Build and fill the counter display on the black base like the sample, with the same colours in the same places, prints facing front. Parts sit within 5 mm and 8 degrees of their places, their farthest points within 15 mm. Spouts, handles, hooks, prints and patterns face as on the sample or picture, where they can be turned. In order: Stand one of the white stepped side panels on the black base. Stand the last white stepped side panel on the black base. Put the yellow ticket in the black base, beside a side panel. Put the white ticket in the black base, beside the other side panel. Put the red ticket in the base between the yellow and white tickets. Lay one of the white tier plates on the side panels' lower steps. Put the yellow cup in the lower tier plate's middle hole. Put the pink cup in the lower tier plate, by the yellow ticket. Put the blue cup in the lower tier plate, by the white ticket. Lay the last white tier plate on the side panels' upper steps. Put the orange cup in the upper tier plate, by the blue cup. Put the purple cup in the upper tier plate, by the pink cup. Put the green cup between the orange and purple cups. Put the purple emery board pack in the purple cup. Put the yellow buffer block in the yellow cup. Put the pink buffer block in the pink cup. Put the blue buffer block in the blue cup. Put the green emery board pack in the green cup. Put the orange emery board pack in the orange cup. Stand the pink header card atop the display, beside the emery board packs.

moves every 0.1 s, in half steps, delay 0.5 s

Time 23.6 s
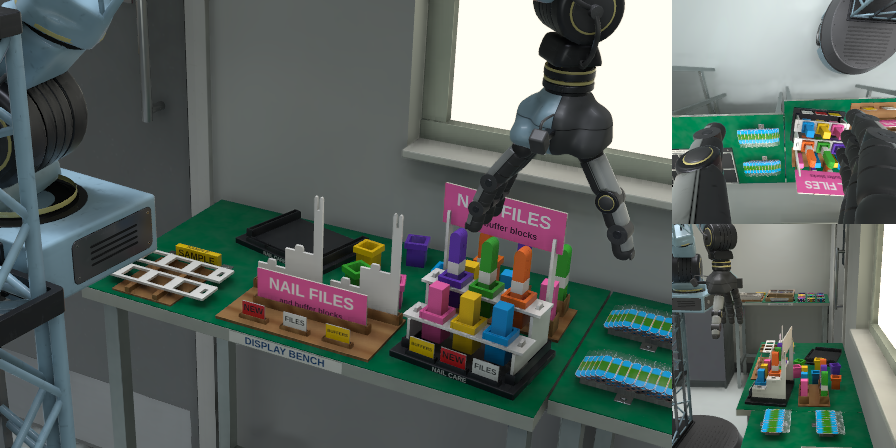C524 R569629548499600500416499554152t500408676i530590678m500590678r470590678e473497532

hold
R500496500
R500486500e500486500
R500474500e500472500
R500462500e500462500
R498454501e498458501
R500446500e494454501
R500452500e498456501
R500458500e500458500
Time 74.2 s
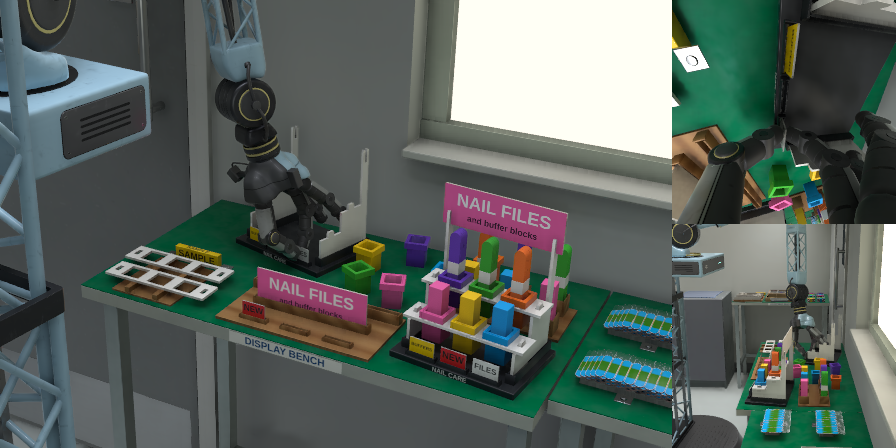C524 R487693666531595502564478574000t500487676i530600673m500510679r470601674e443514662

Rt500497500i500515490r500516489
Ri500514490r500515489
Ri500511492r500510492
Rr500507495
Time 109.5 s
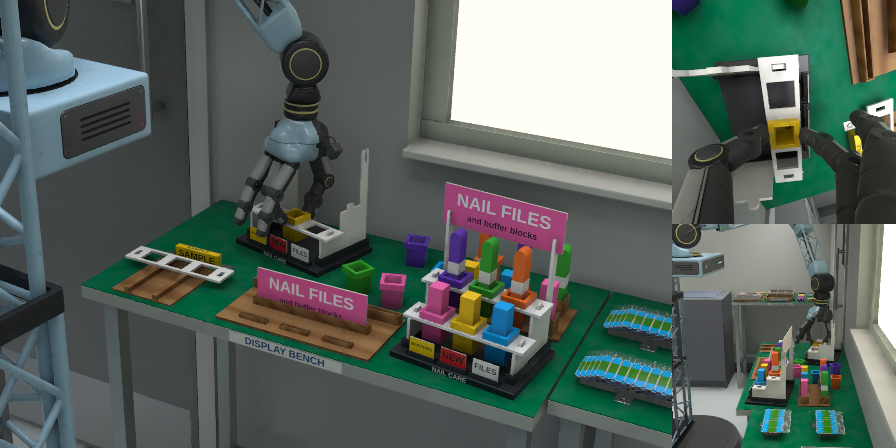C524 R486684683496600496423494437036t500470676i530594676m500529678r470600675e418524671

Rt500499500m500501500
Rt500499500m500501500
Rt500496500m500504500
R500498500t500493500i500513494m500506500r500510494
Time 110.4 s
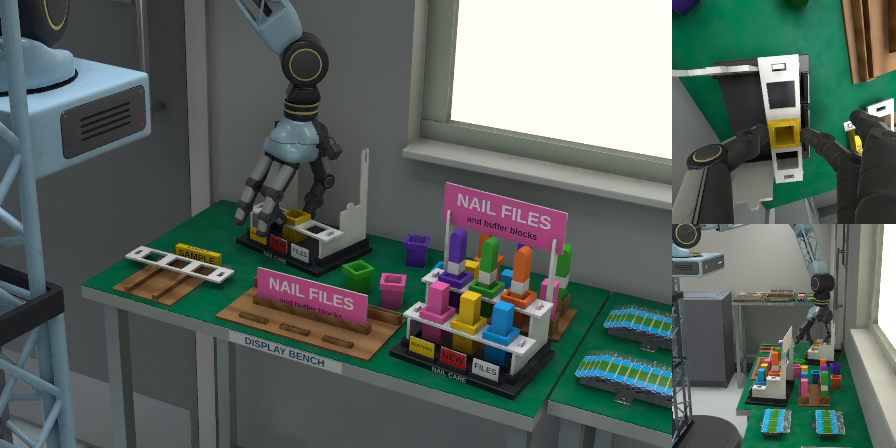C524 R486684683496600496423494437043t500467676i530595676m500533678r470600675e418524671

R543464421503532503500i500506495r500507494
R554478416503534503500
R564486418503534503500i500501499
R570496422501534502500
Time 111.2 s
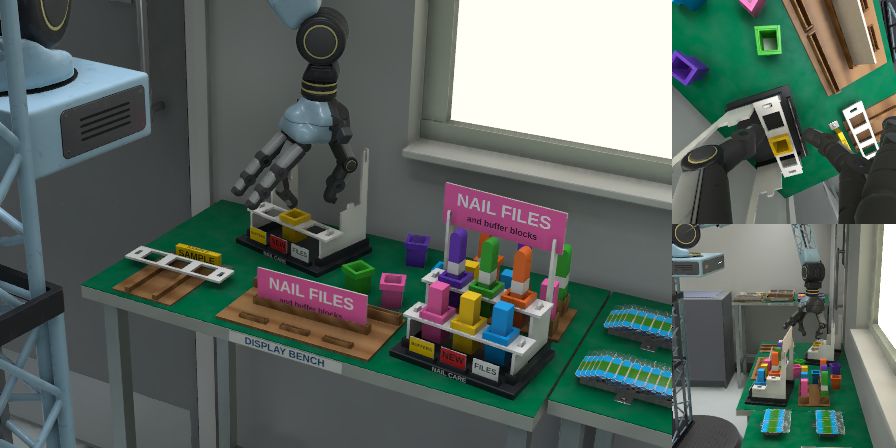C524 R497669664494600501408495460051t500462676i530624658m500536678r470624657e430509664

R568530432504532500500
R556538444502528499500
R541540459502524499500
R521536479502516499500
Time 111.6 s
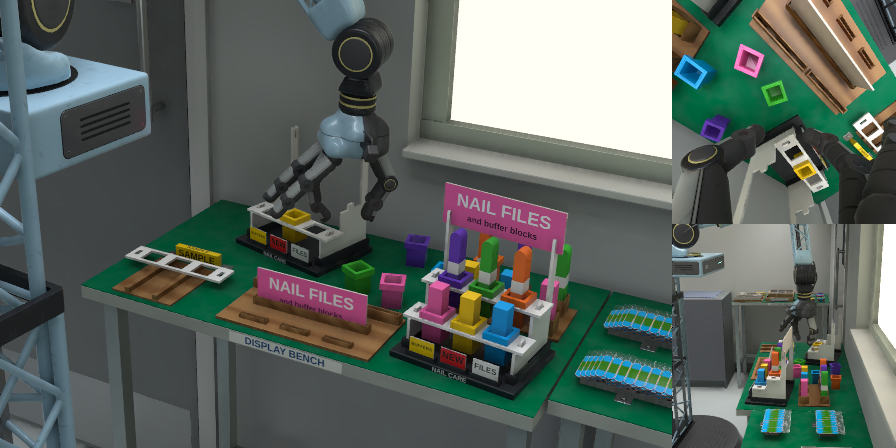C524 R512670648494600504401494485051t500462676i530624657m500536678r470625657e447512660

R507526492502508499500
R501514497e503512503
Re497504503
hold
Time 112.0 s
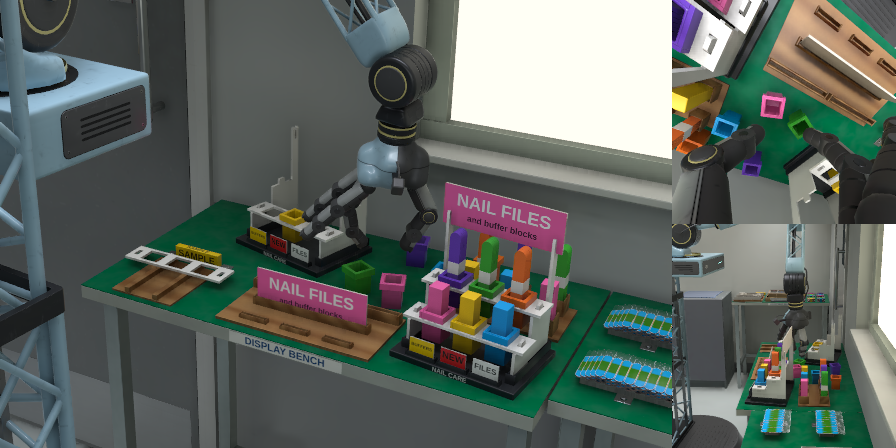C524 R527679634495600508401494510051t500462676i530624657m500536678r470625657e462519656

hold
R500508500500502500500
R500518500
R500530500500502500500
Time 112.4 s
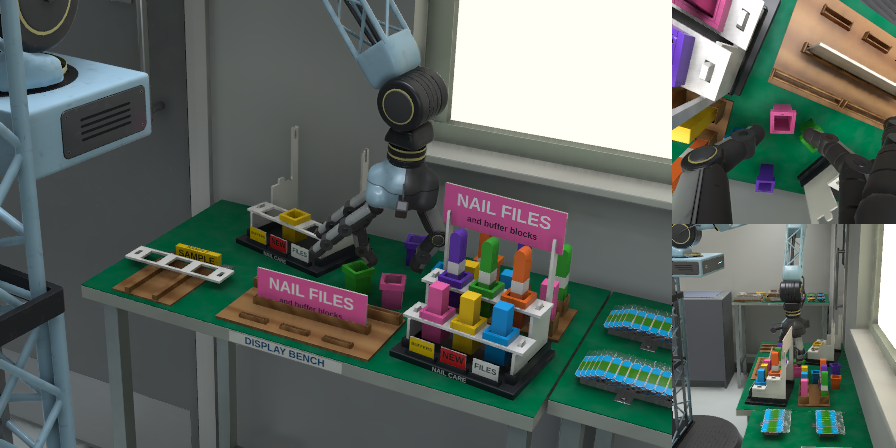C524 R528682633496599509401494514051t500462676i530624657m500536678r470624657e465523656

R500534500
R500528500
R499518498t500502500m500498500
R502508499t500505500m500495500
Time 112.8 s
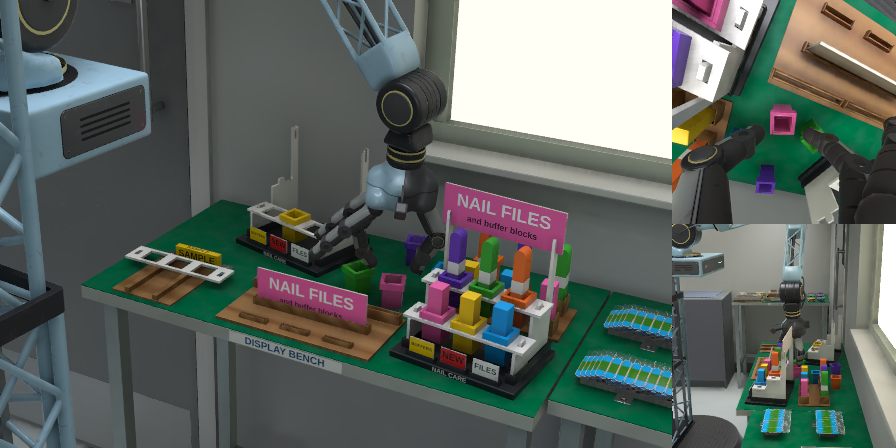C524 R528684633496599509401494514051t500462676i530624657m500536678r470624657e465524656

R502504499t500505500
Rt500505500m500495500
Rt500505500m500495500
Rt500505500m500495500
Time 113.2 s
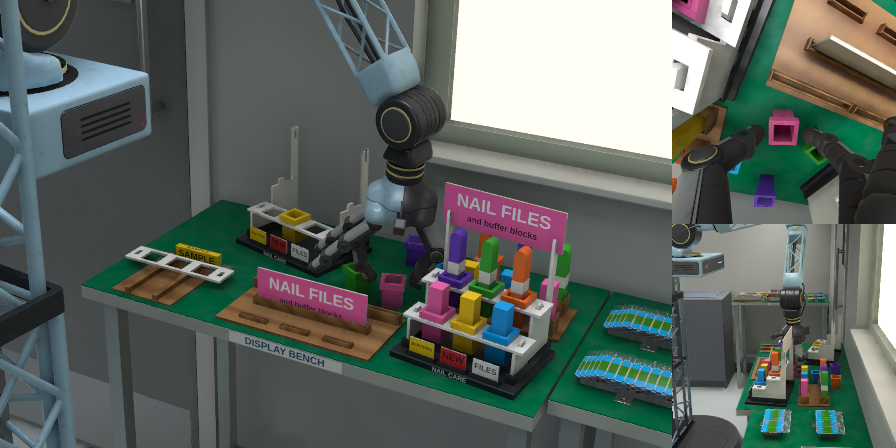C524 R528690633496599509401494515051t500462676i530624657m500536678r470624657e467529656

Rt500505500m500495500
Rt500502499i500499501m500496499
Rt500505498i500495504m500491497r500495504
Rt500508497i500493506m500486495r500493506
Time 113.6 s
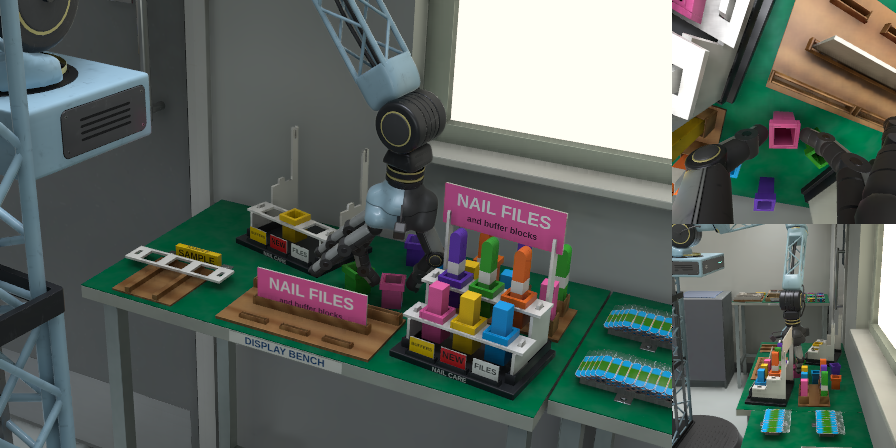C524 R528691633496599509401494515040t500468676i530624657m500530678r470624657e468529656

Ri500492506m500487496r500493506
R500498500t500509497i500492506m500487496r500492506
R500484500t500509498i500492506r500492506
R499466503500498500500i500492505r500492506
R491442509499490498500i500492505r500492505
R480424518497482499500i500492505r500492505
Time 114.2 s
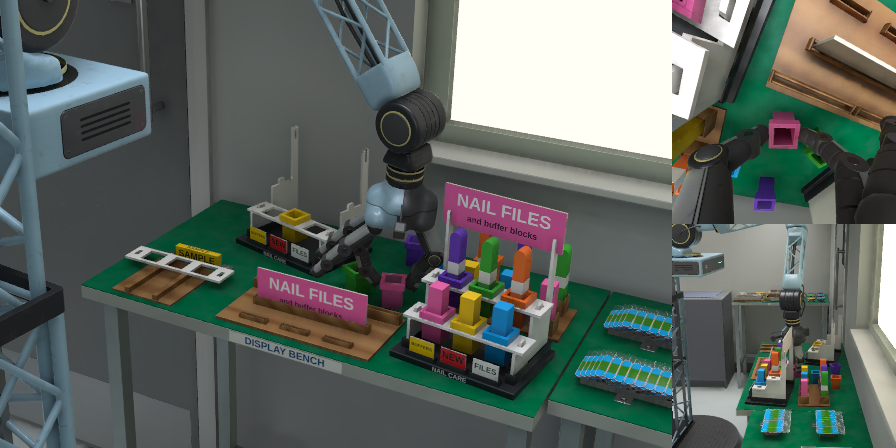C524 R528691633496599509401494515036t500469676i530619661m500528678r470620661e468529656

R462424542497474497500i500492505r500492505
R448438559497468497500i500492505r500492505
R436458573497466497500i500492504e408462524
R431470575497466497500
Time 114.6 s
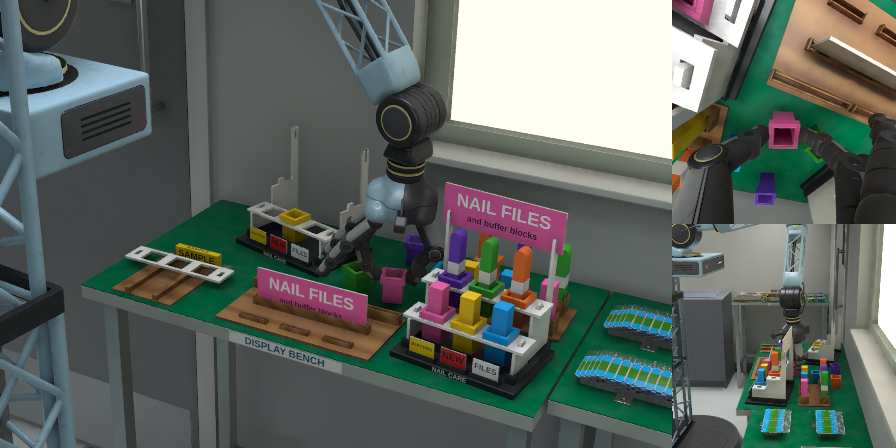C524 R528686633496599509401495514035t500469676i530610668m500528678r470611668e465523656

R427476577497466497500
R428476579497466497500i500497501
R430480578497466497500
R429482581498466496500
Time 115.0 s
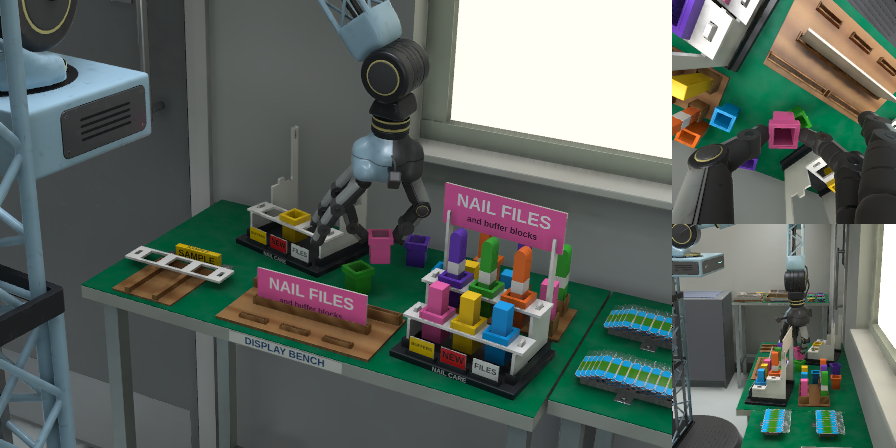C524 R519671643497600507400497493035t500469676i530601674m500528678r470601674e448511659

R429488581500466496500
R429492581500466496500
R429500581498466496500
R430506578498468496500
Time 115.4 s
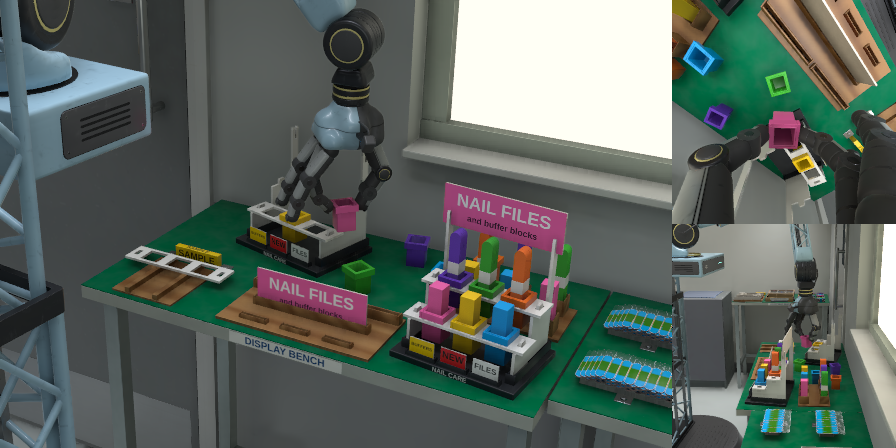C524 R504666660498600503405499468035t500469676i530595676m500528678r470599675e429507663

R442518566501472497500
R456528548501476497500
R476530529501482497500
R490524511502490499500
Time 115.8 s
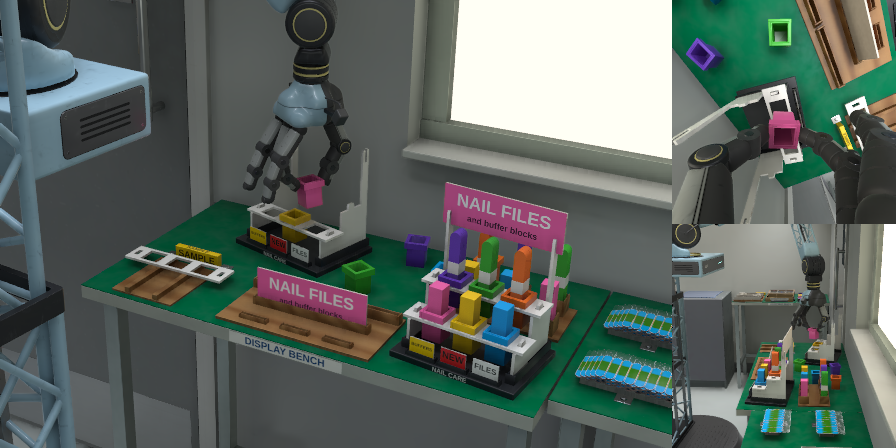C524 R488663678500600502417502445035t500469676i530594676m500528678r470599675e413505665

R499512503502496499500
hold
R500500500
hold
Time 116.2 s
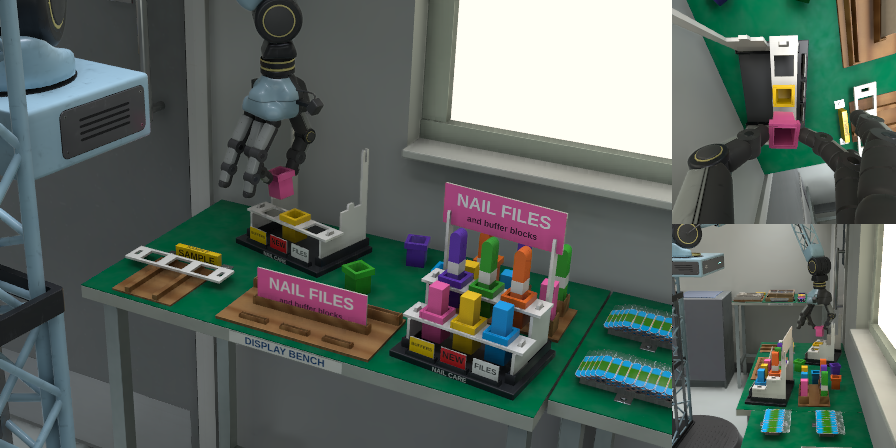C524 R477669691503600502431503428035t500469676i530594676m500528678r470599675e406509667

hold
R499504498
R499508498
R499510498
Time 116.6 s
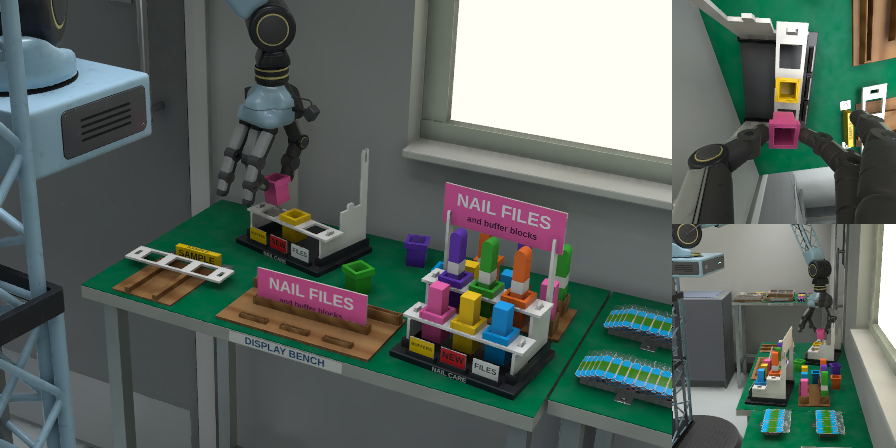C524 R477670691503600502432504427035t500469676i530594676m500528678r470599675e406510667

R500510500
R497510499
R493512499
R491512500
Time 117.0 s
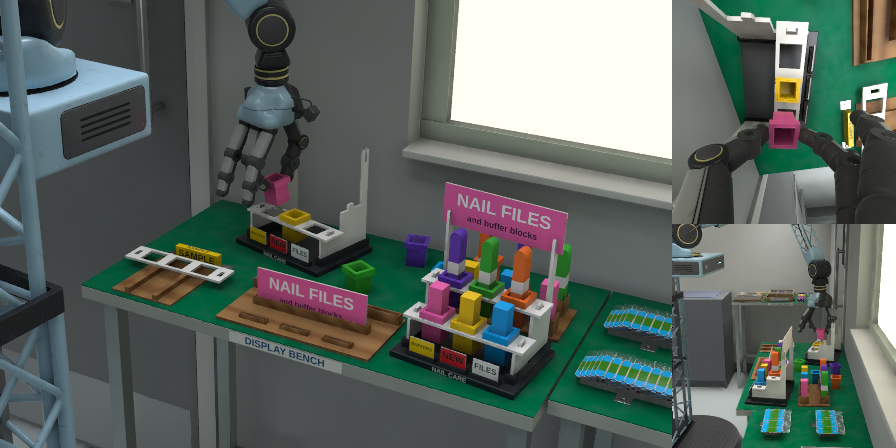C524 R476671691503600502432504427035t500469676i530594676m500528678r470599675e407511667

R493510499
R496510500
R500512500498500501500
R506516499500500509500
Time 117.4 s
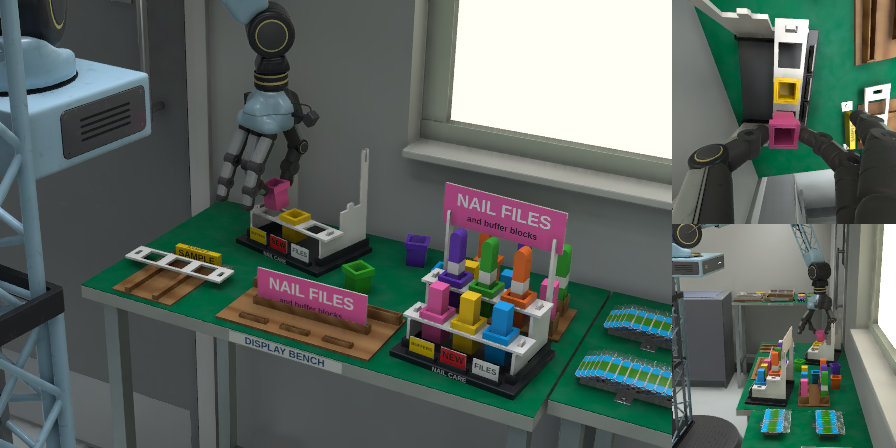C524 R476673691503600502432504427035t500469676i530594676m500528678r470599675e407512668

R513520499499500518500
R515526500499500518500
R509530500500500513500
R500526500
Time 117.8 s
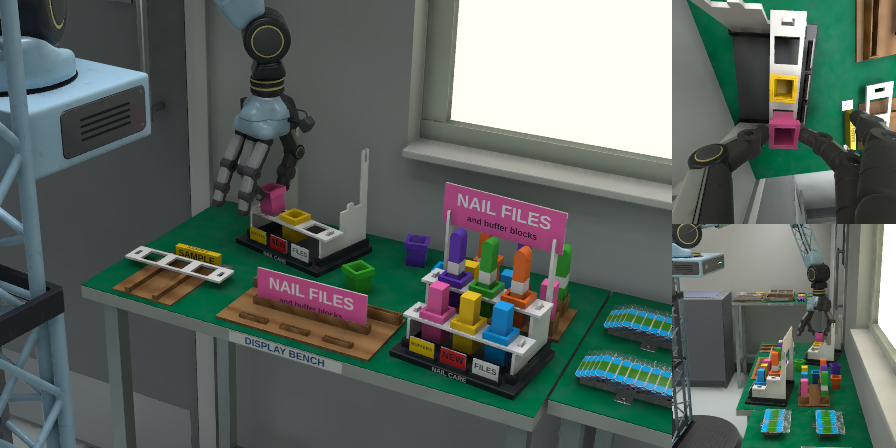C524 R475676691503600502432504427035t500469676i530594676m500528678r470599675e407514669

R502516499
R500508500
hold
hold
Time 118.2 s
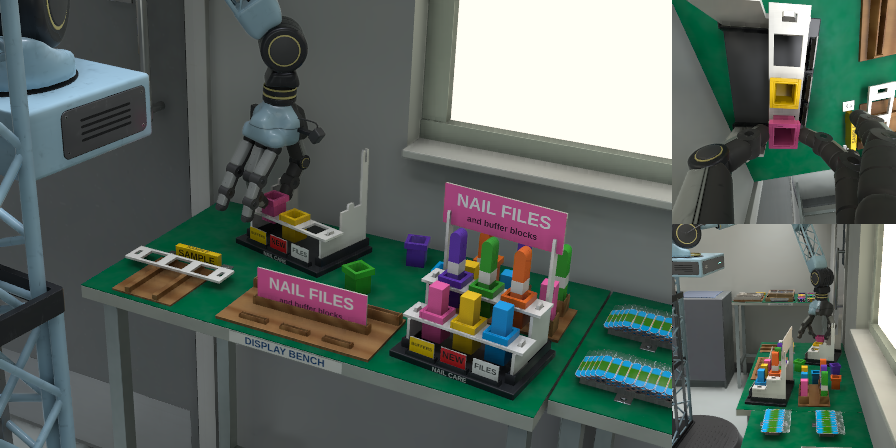C524 R477681691493600501432496427035t500469676i530594676m500528678r470599675e417519670

hold
R500502500t500507498m500490498
Rt500502499m500497499
Rt500499500m500501500
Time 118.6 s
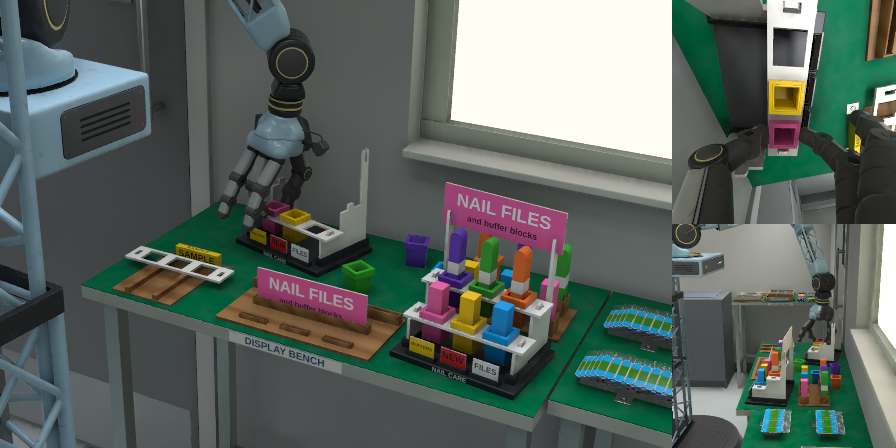C524 R477684691491600501432495427035t500469676i530594676m500528678r470599675e418521671

hold
Rt500499500m500501500
Rt500499500
Rt500497500m500503500
R500498500t500493500i500510495m500506500r500508495
R500486500t500493500i500517491m500506500r500514491
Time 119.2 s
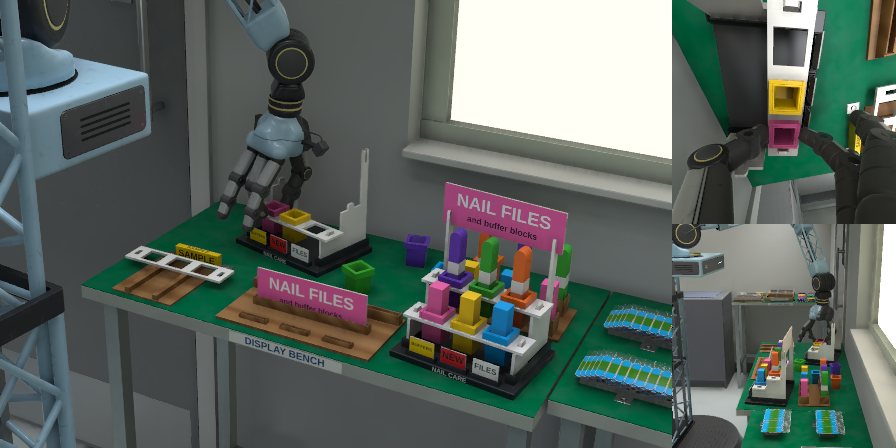C524 R477684691491600501432495427038t500468676i530594676m500529678r470599675e418521671

R503468497t500496500i500517491m500504500r500515490
R510448482i500516489m500501500r500515489
R522438466i500514489r500513490
R540448442i500512491r500510492
R553464423r500506495
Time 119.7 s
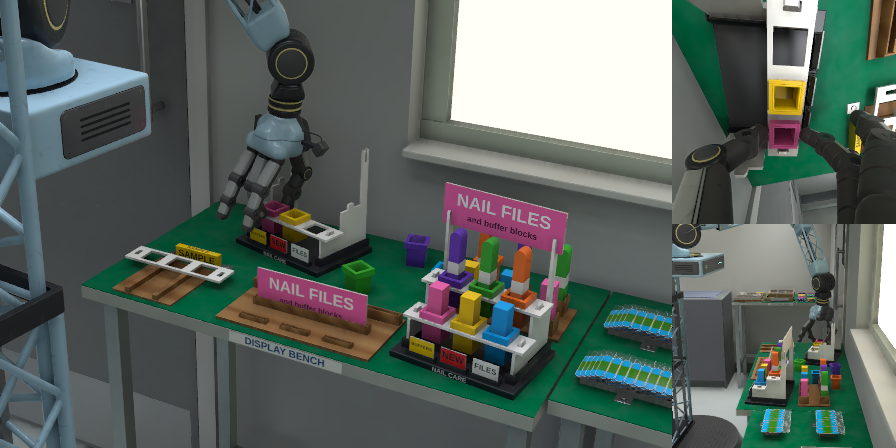C524 R477684691491600501432495427046t500464676i530599674m500534678r470602673e418520670

R560478414
R564486414497500499500
R570492422493500494500r500501499
R577498432489498490500
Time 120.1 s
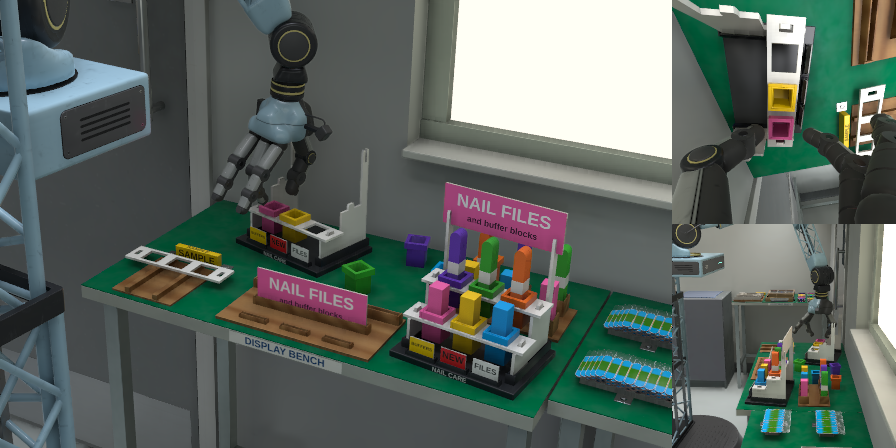C524 R480673686491600502432495427051t500462676i530619661m500536678r470620661e420510666

R584502442484498483500
R590506451481498478500i500500499
R595510461478498477500
R598512469478498477500i500501499
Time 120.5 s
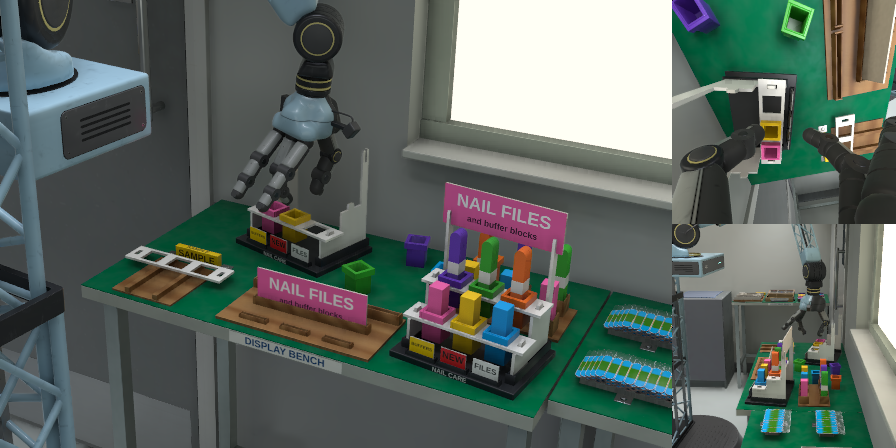C524 R493668668492600501432495427051t500462676i530624657m500536678r470624657e431506662

R599516472479498474500
R598518473479498474500
R597522476479498474500
R595528481479498474500
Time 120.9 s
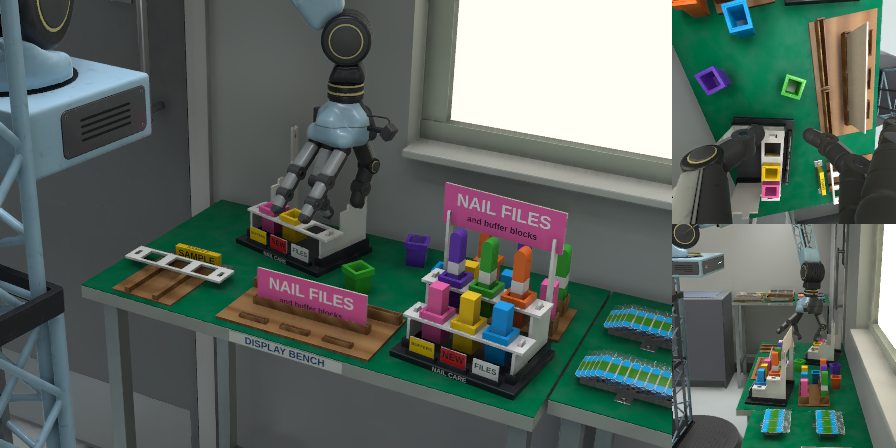C524 R514669654506599487433494426051t500462676i530623658m500536678r470625657e432516666

R579538486483498477500
R558544493486496480500
R534538498492498486500
R513530500494498492500
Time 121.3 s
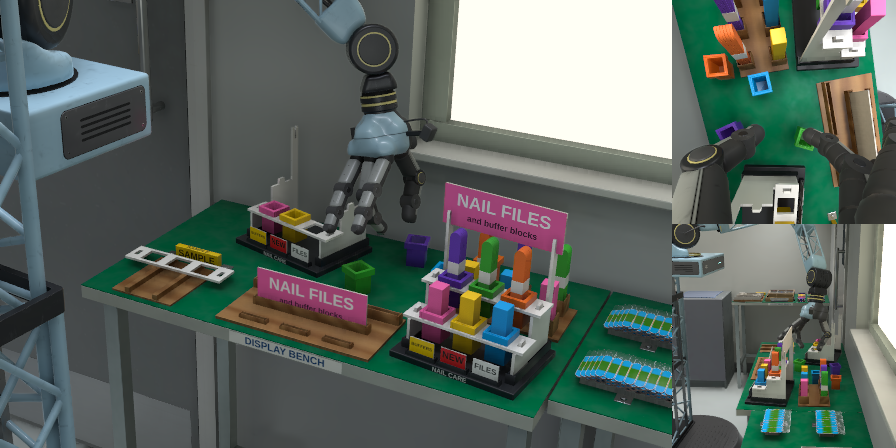C524 R533672648520594474433494426051t500462676i530625656m500536678r470625657e431535672

R502516499
R498506501
R499500503502500499500
hold
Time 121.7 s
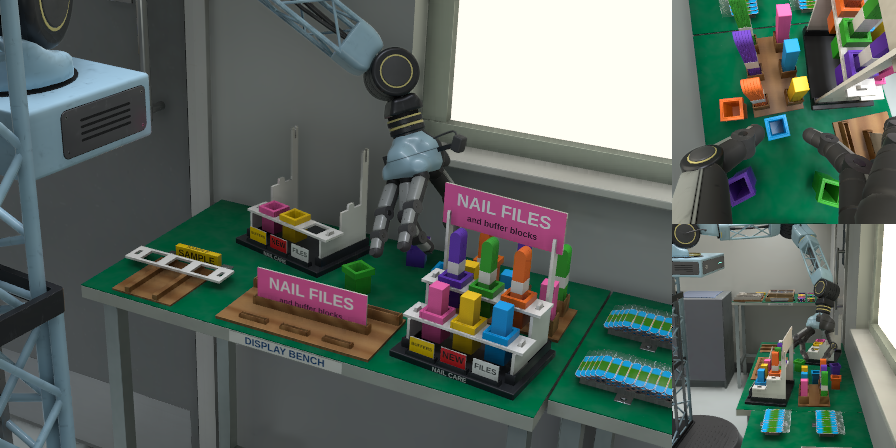C524 R549680645534587464433495426051t500462676i530625657m500536678r470625657e430555675

hold
R500508500
R501518502501498502500
R501528502
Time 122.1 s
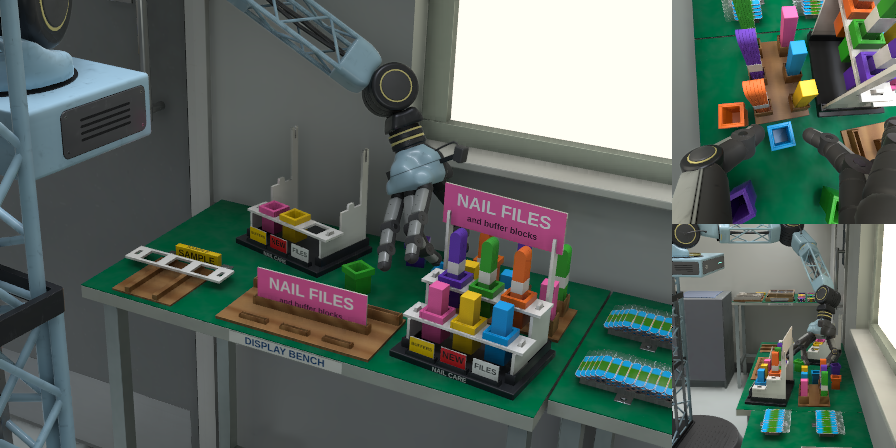C524 R550683645536585463434495425051t500462676i530625657m500536678r470625657e429558675

R500532500
R499528498
R501518497t500502500m500499500
R502510499t500505500m500495500
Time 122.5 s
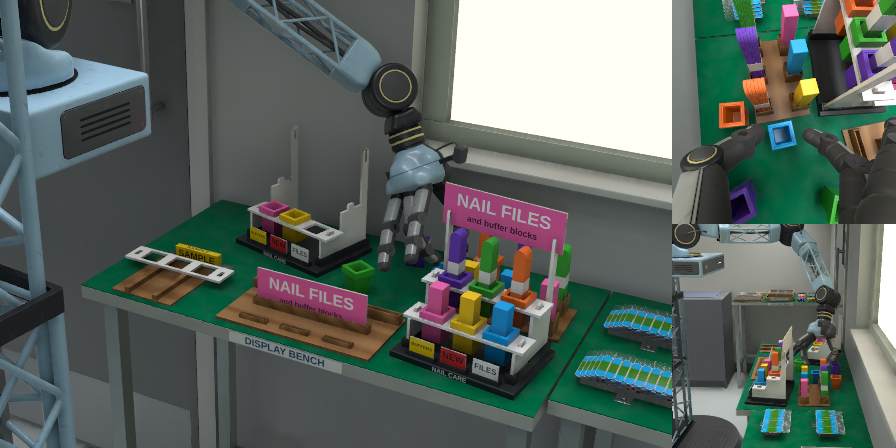C524 R550684645536586463434495425051t500462676i530625657m500536678r470625657e430559675

hold
R500502500t500505500m500495500
Rt500505500m500495500
Rt500505500m500495500
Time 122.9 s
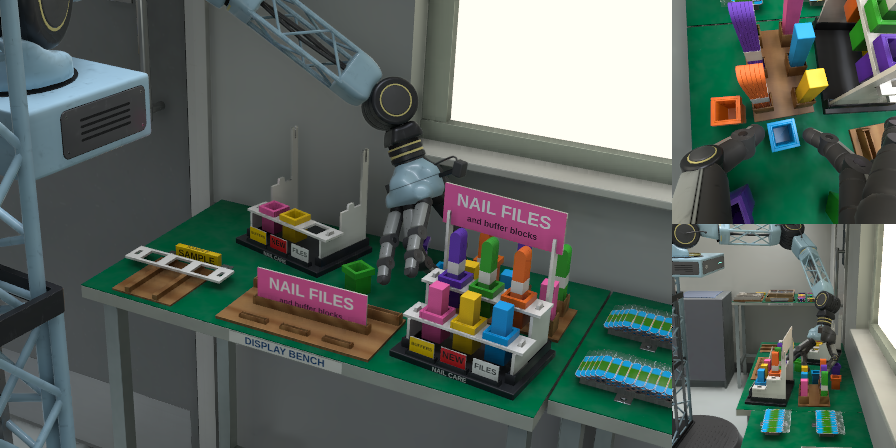C524 R550690645536586463434495425051t500462676i530625657m500536678r470625657e431563675

Rt500501500m500499500
Rt500503499i500497502m500494498r500498502
Rt500506498i500493506m500489497r500494505
Rt500508497i500493506m500487496r500493506
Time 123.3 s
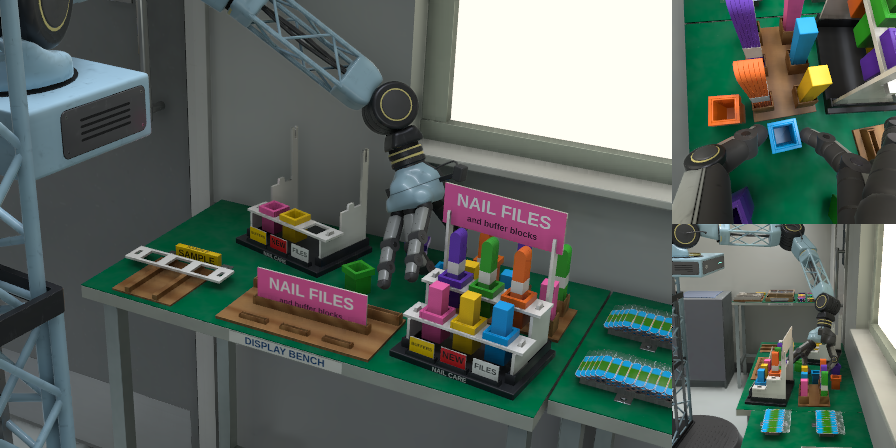C524 R550691645536586463434495425040t500467676i530625657m500531678r470625657e431564674

Ri500492506r500492506
R500496500t500509498i500492506m500487497r500492506
R498486501i500492506r500492506
R494470501i500492505r500492505
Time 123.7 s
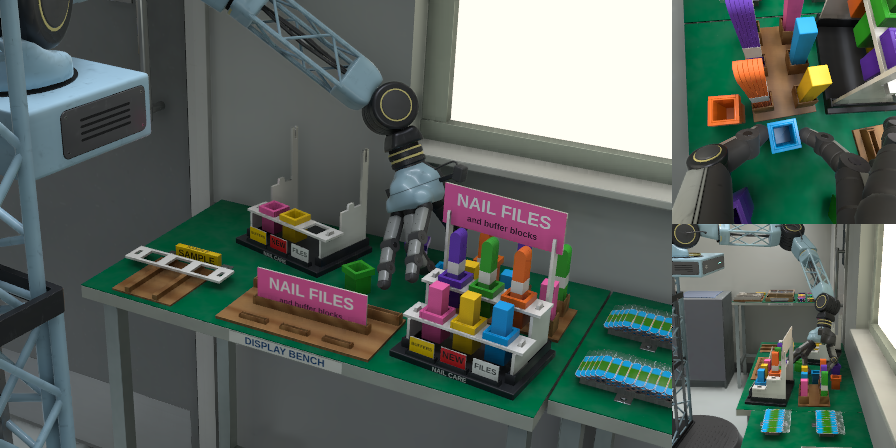C524 R550691645536586463434495425038t500468676i530622659m500529678r470623658e431564674

R472450502502502499500i500492505r500492505
R448436506502504499500i500492505r500492505
R426436512501506497500i500492505r500492505
R414442515500510496500i500492505r500492505
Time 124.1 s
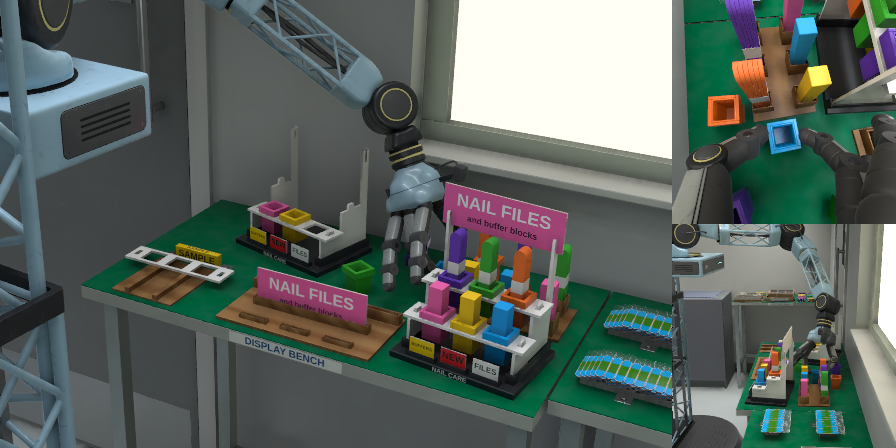C524 R550690645536586463434495425037t500468676i530613666m500528678r470613666e431563675

R411448521498514495500i500494503r500492504
R410450525498514495500
R408454529500512496500
R409456532500512496500i500498501r500498501
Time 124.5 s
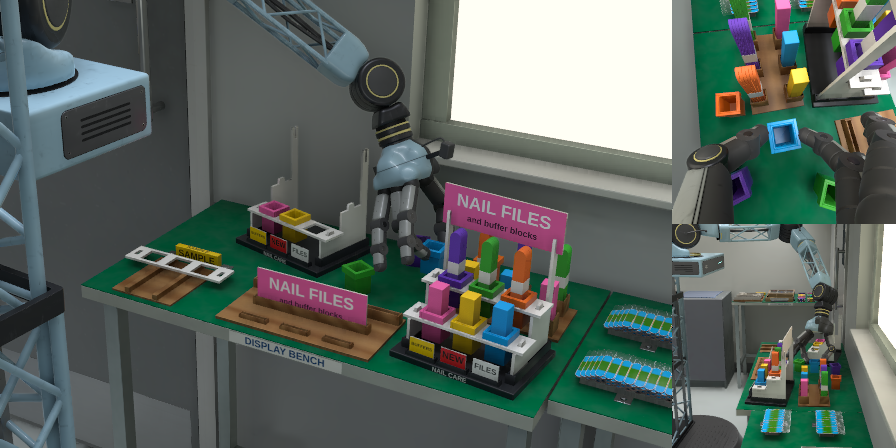C524 R540678647536586464433497426037t500469676i530603672m500529678r470604672e420552676

R411462541498514495500
R414470552498514495500
R424488565498512495500
R437508575500512496500
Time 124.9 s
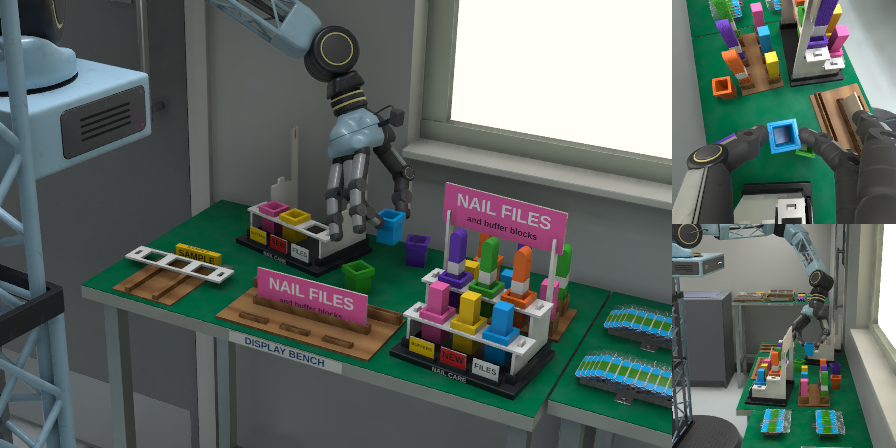C524 R521667652536585461426501433037t500469676i530597675m500529678r470596676e397547677

R456532568500512496500
R471548553498510496500
R486546528499506498500
R496534511
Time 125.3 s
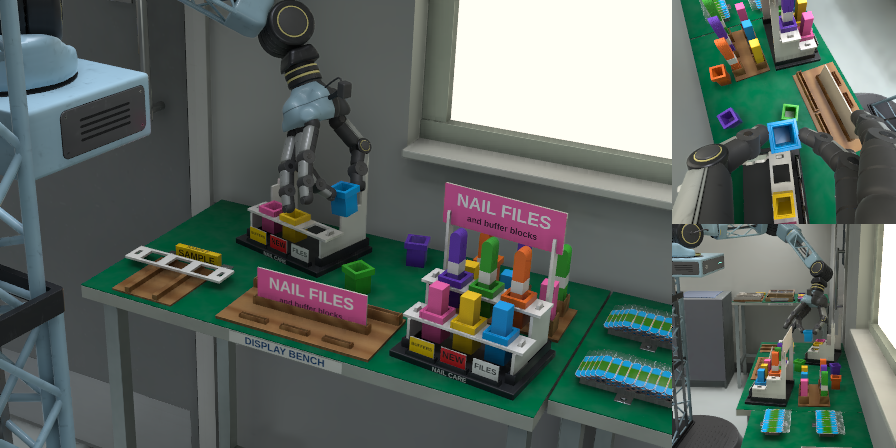C524 R502660663536583458420504440037t500469676i530596676m500529678r470595676e376550674

R500516500
R500504500
R500500500
hold
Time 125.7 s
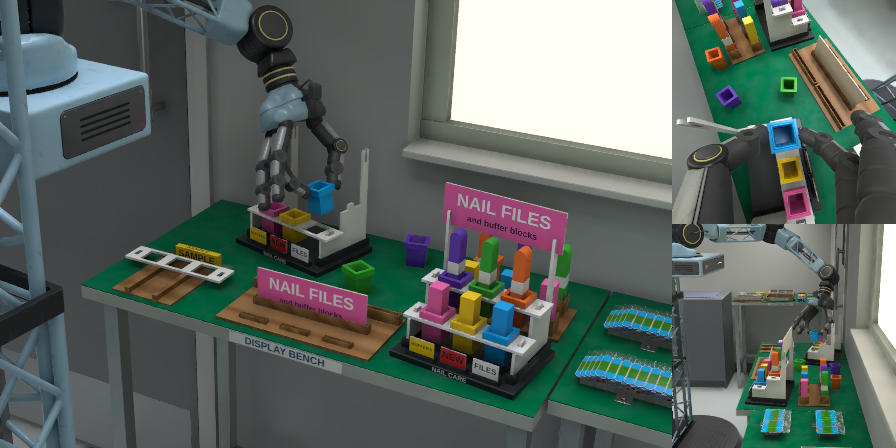C524 R495668674535582454416506446037t500469676i530596676m500529678r470595676e372561673

hold
R500504500
R500508500500498500500
R502510499500496500500
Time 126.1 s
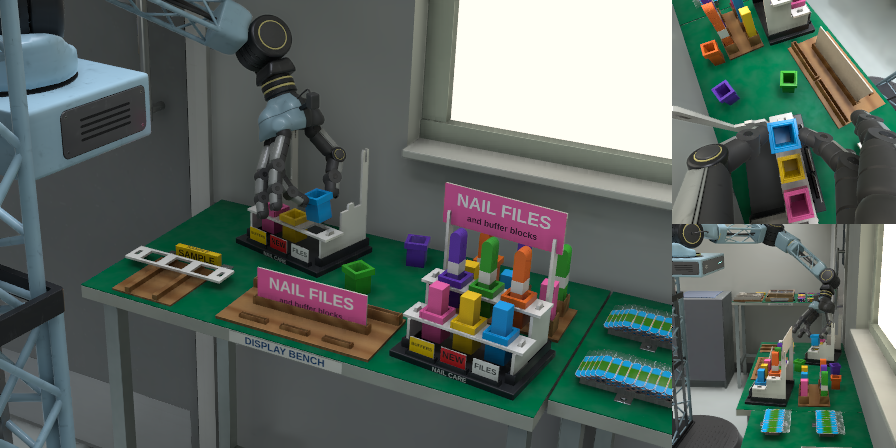C524 R495671675535582455416506446037t500469676i530596676m500529678r470595676e372562673

R499508498
R497510499500498500500
R496514500
R493514499
R491510500
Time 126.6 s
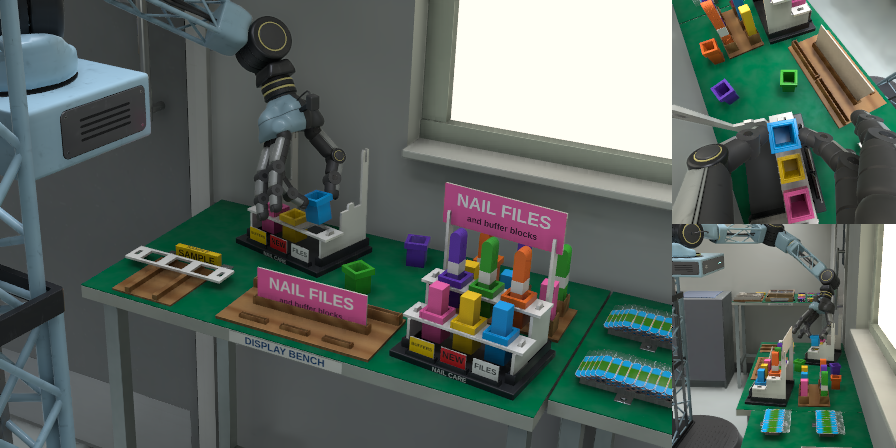C524 R495672675536582455417506445037t500469676i530596676m500529678r470595676e372562673

R495508498
R500510500
R507516501500500509500
R512520501499500518500
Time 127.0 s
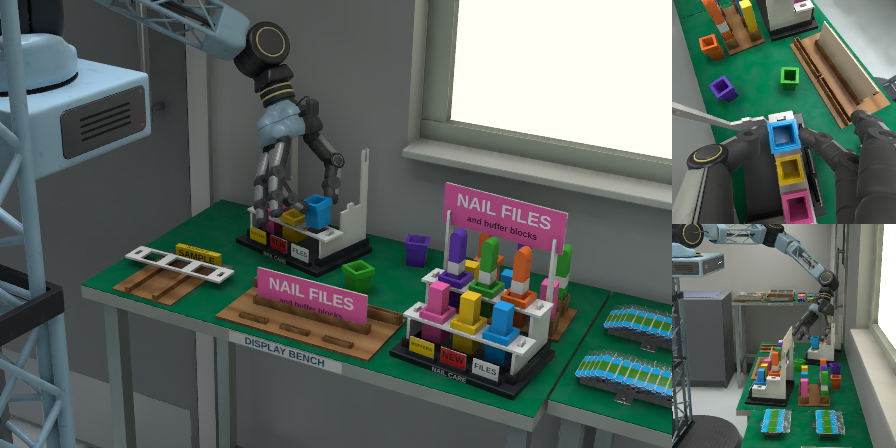C524 R495674674536582456417506444037t500469676i530596676m500529678r470595676e372564673

R513526499499500518500
R506528499501500513500
R502524499501500506500
R503516501
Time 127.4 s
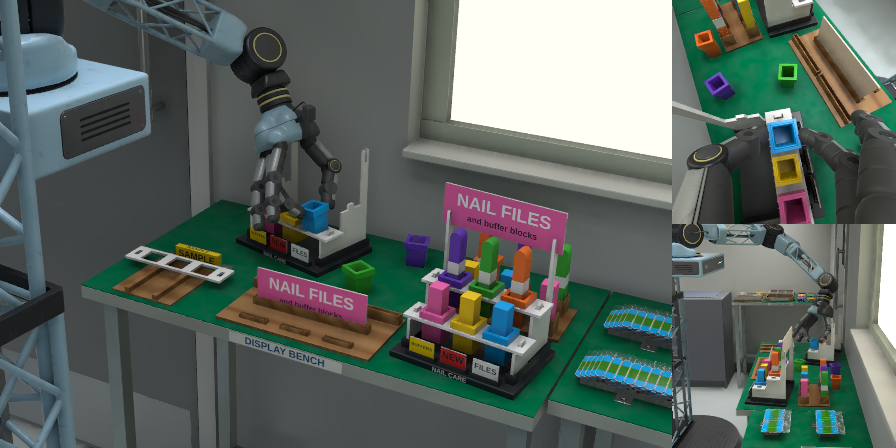C524 R494677674536582456417506444037t500469676i530596676m500529678r470595676e374565674

R500510500
hold
R500500500
hold
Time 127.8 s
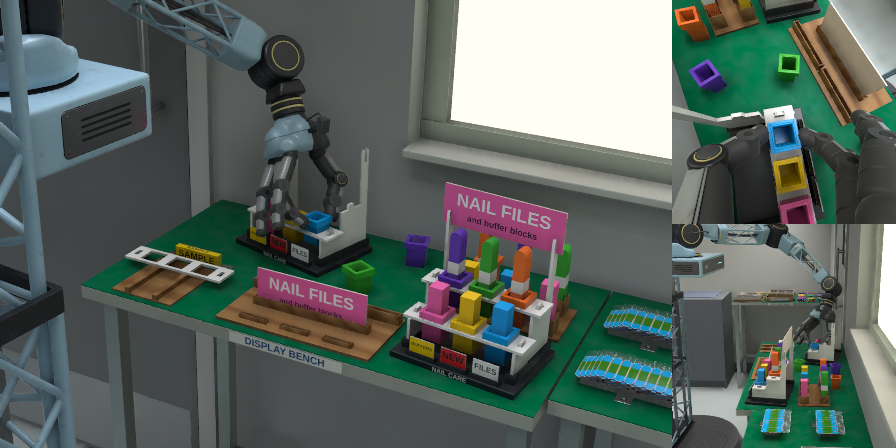C524 R495682674527585455417496444037t500469676i530596676m500529678r470595676e382564675

hold
hold
Rt500504499m500493498
R500502500t500501500m500499500
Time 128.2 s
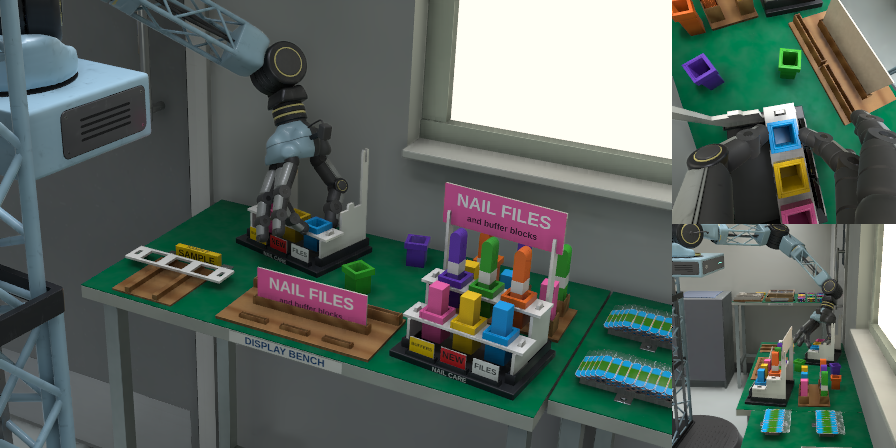C524 R495684674526585455417496444037t500469676i530596676m500529678r470595676e383565675

Rt500499500m500501500
hold
Rt500499500m500501500
Rt500499500m500501500
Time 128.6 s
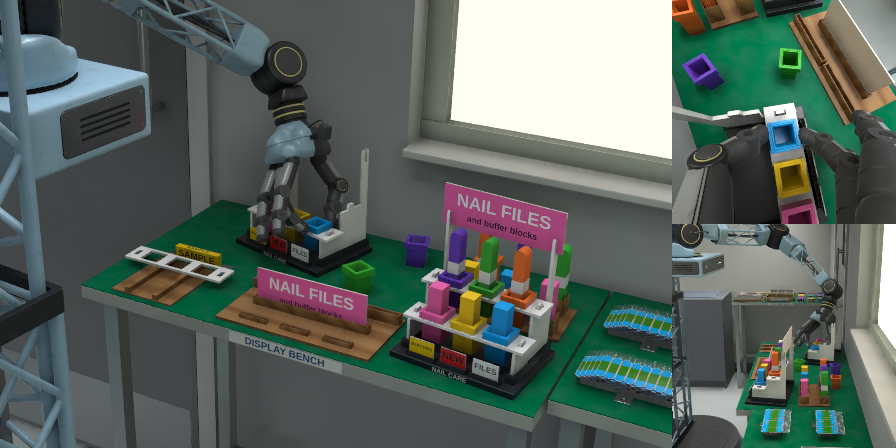C524 R496684675526585455417496444037t500469676i530596676m500529678r470595676e383565676

Rt500495500i500502499m500505500r500502499
R500498500t500493500i500515492m500506500r500515492
R500486500t500494500i500520488r500517491
R497470499t500498500i500520487m500502500r500516490
R483452492503498501500i500515488r500514490
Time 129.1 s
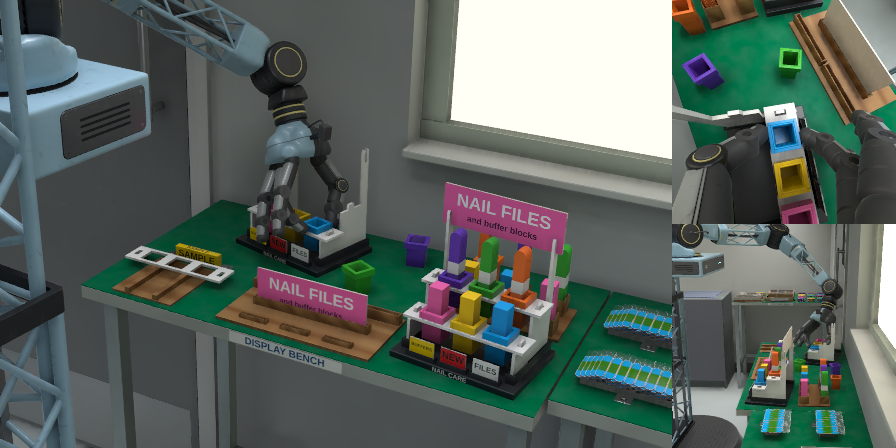C524 R496684675526585455417496444041t500467676i530596676m500531678r470595676e383565676

R463444486503496503500i500510492r500512490
R437454478510490507500i500507494r500510492e451408485
R417474472517482512500t500502500m500498500r500507494e453392479
R407492465518478516500t500505500i500502498m500495500e462390475
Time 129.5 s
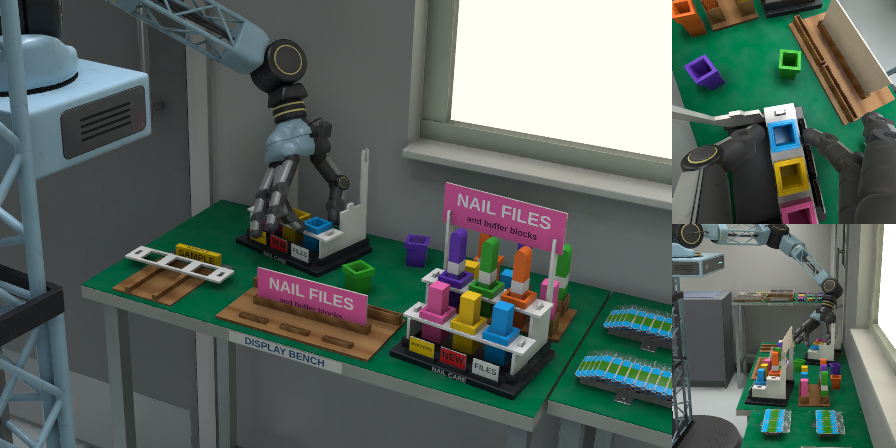C524 R495680674526586456417496444052t500461676i530615665m500536678r470612667e382563675

R405506464518478516500t500509500m500492500
R405516466517478519500t500511500m500489500
R408518467517480519500t500512500m500488500
R413522469515480519500t500512500m500489500
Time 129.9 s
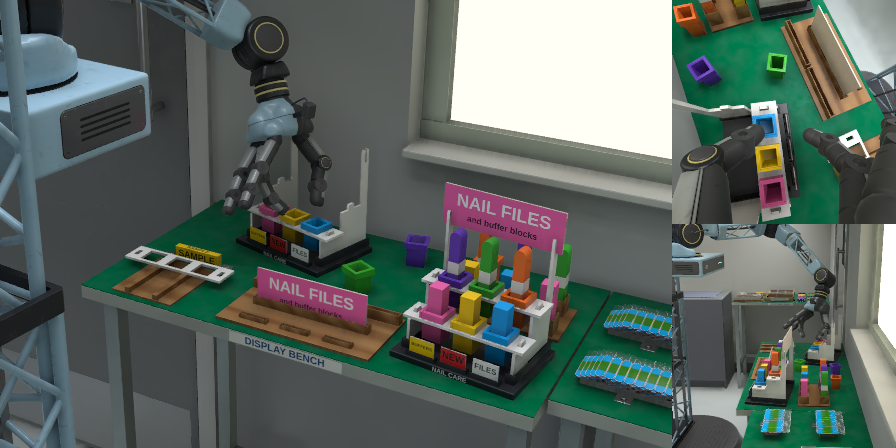C524 R483672671525590465422497437051t500462676i530624658m500536678r470623658e373544672

R419522471514480520500t500504499i500499501m500496499r500499501
R423524471513482518500t500501500i500501500m500499500r500500501e560446492
R426526472513482518500t500502500m500498500e545470497
R431530474510484517500t500502500i500500501m500497500e524498504
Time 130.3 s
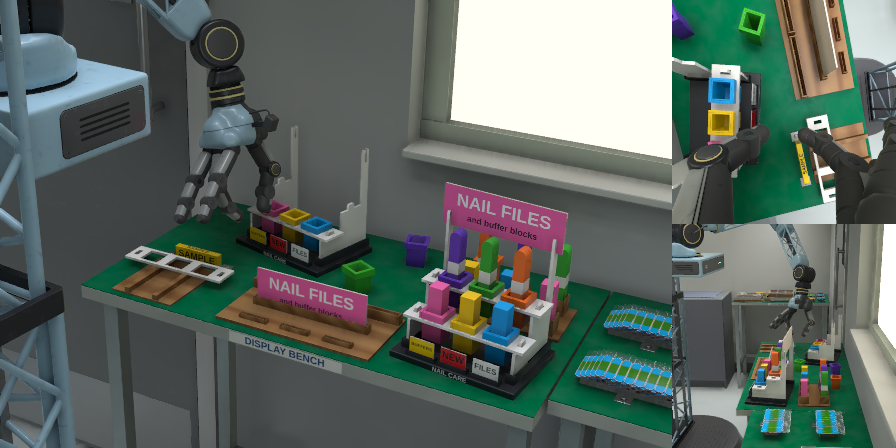C524 R460676663517597483436498423027t500474676i530624657m500523678r470625657e373522667

R443536480509486516500t500501500i500499500m500499500e502524510
R458540486506490513500t500502500m500498500
R478534490t500503499i500499501m500496499
R492524497t500501500i500503497m500500501r500501499
